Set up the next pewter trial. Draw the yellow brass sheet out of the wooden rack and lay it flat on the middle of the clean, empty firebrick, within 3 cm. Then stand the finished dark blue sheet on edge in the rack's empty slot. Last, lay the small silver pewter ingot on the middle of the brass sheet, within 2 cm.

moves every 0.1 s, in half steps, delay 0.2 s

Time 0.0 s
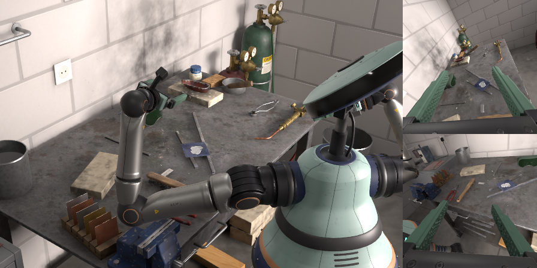C530 R591701638407538499512532594080e680736616 L481667611534525591585532459080e460721539

hold
R500496500 L500496500
R500484500e500484500 L500484500e500484500
R500468500e502468499 L500468500e501470502
R500456500e500458500 L500456500e500456500
R500448500e498452504 L500448500e497448497
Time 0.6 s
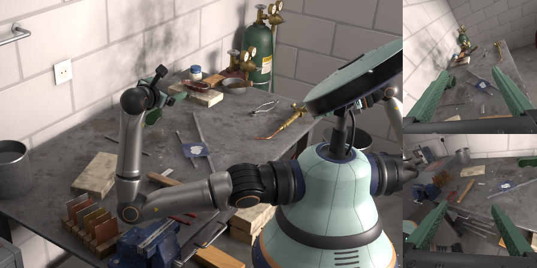C530 R591698638407538499512532594080e680735616 L481665611534525591585532459080e460719538

R500448500e498450504 L500448500e497448497
R500456500e500456500 L500456500e499454498
R500458500e500458500 L500458500e500458500
R500458500e500458500 L500458500e500458500
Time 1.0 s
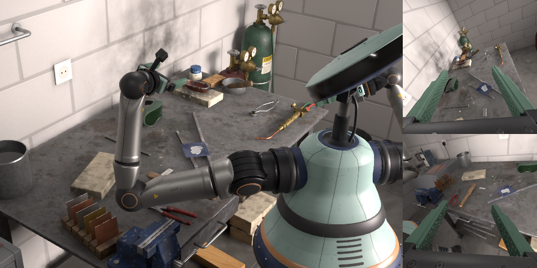C530 R591687638408538499512532594080e680725617 L481654611534526590585532459080e460708538

R500458500e500458500 L500458500e500458500
R500460500e500460500 L500460500e500460500
R500464500e500464497 L500464500e501466502
R500476500e503472492 L500476500e505478506
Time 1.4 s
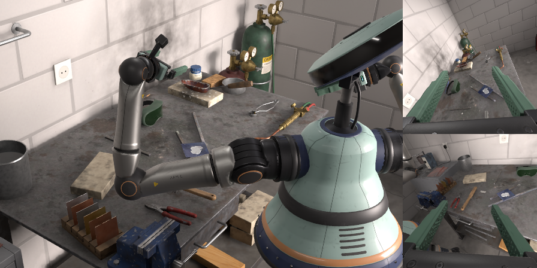C530 R591678638408538499512532594080e680715617 L481645611534526590585532459080e460699538

R500490500 L500490500
hold
hold
hold
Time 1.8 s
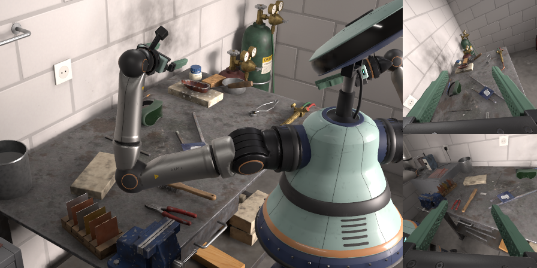C530 R591674638407538499512531594080e680709616 L481641611534525591585532459080e460694539

hold
L500500500
L501504504498500501500
L502514514493500504500
R500500500 L504528526485502507500
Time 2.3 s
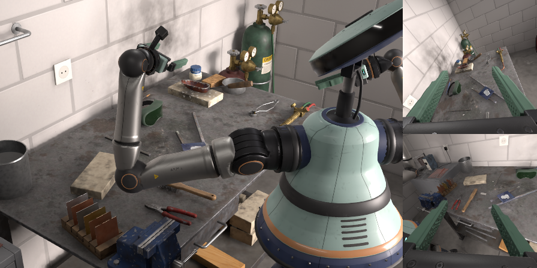C530 R591674638408538499512532594080e680709616 L481641611534526591585532459080e460694539

L503546537478502511500e493468474
L502564546471502515500
L500586550463502516500
L496604548460502518500
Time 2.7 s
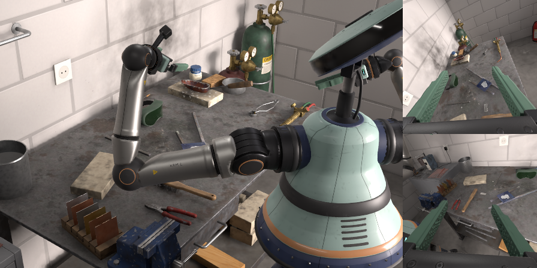C530 R591674638407538499512532594080e680709616 L482649617533540586583532453080e459690536

L487628543453502522500
L478648530447502522500
L467664510444500521500
L454672487441500524500
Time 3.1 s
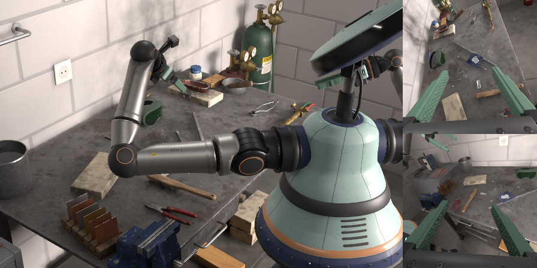C530 R591674638407538499512532594080e680709616 L481673627526570567577527442080e458677531

L439672460441500527500e513412518
L428658435443500525500e516418528
L419642412444500527500e521420537
L413618396445500528500e526424546
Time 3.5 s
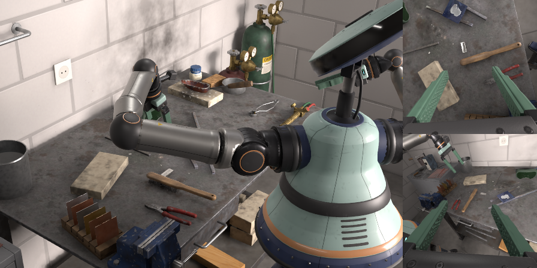C530 R591674638407538499512532594080e680709616 L470710621512595530573512433080e460657531

L409588388450500527500e527434550
L409562388454500526500e528442555
L414538394458502525500e528452555
L427516409464502523500e526464549
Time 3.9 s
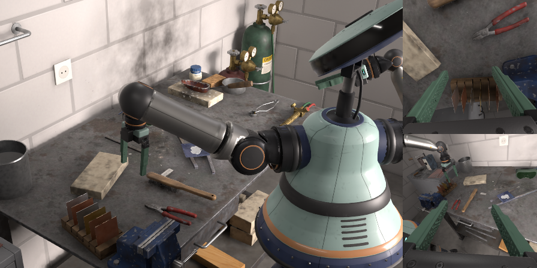C530 R591674638408538499512532594080e680709616 L450734598492599491572499430080e465641540

L439502423472502519500e524472543
L452496441478502514500e520480536
L466494461485502510500e514488525
L482496479491502505500e509494513
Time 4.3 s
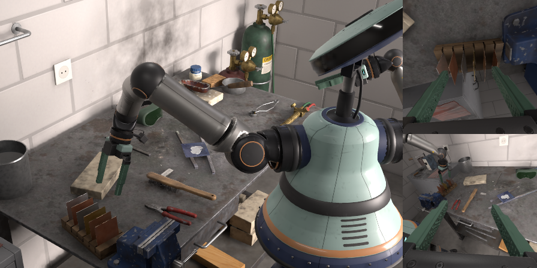C530 R591674638407538499512532594080e680709616 L435737580477592468571493430080e471633551

Le504498505
hold
hold
hold
L500508497500500500460
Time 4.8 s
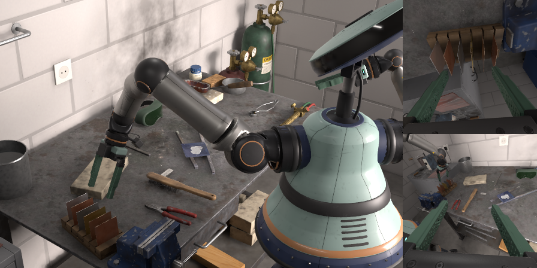C530 R591674638408538499512532594080e680709616 L432737576473589463570492430080e473632554

L502516493500500500460
L501520492500500500460
L499518490500500500460
L499518490500500500460
L499518493
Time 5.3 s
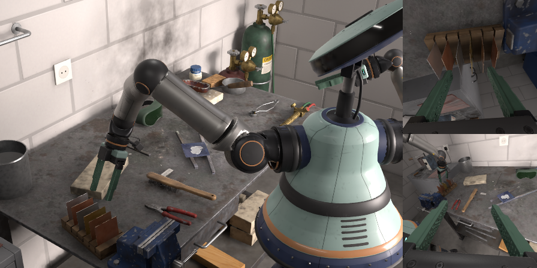C530 R591674638407538499512532594080e680709616 L432739574473589463570491430060e472633555

L499520493
L501520492
L499522490500502500500
L495526488
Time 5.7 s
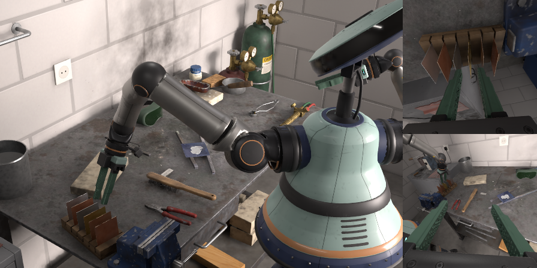C530 R591674638407538499512532594080e680709616 L432743572473589463571491430024e471635555

L492530488
L490530488
L491528489
L492524491
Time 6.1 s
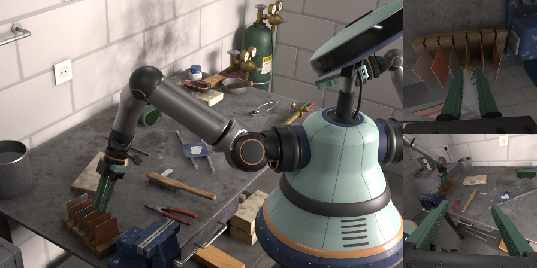C530 R591674638407538499512532594080e680709616 L431749570473589463570491429020e469638556

L496516493
hold
hold
L500500500500500500480
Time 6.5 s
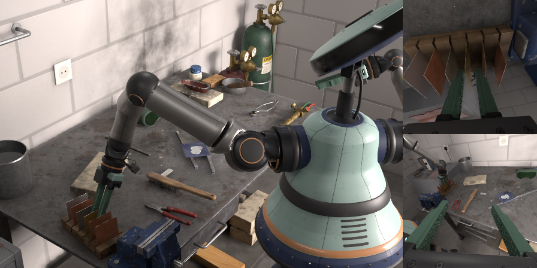C530 R591674638407538499512532594080e680709616 L429754568473589463570491429020e467641556

L498500501
hold
hold
L500498500
